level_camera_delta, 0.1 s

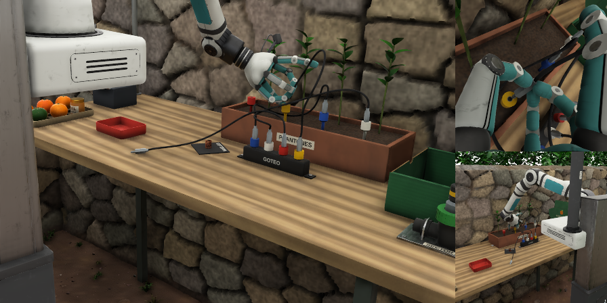R 195 298 1396, 86 49 -14, -37 41 -83, 7, tips 0 -11 132, 88 -29 146, 6 8 132, -5 12 133, -89 -29 145. Base. Camera 476, 1 33 95, 100 -4 0

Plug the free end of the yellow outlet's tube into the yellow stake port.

R499507502500500500493t500508494i500500500m496495495r502492495l500500499
